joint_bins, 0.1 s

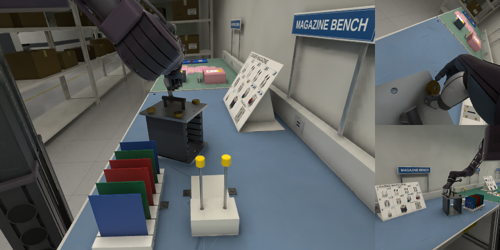R joints 28 33 -64 107 41 -53 -3, 379 2 181, 0 0 -100, 44 90 0, 22, tips 12 16 104, 13 63 105, 5 37 59, -9 34 51, -19 34 47. Torso joints 929. Base. Camera 78 -677 415, 43 80 -43, 87 -49 -6

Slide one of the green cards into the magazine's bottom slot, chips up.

129 129 129 131 128 125 130 66 128 128 128 128 128 128 128 128 128 128 128 128 128 128 128 128 128 128 128
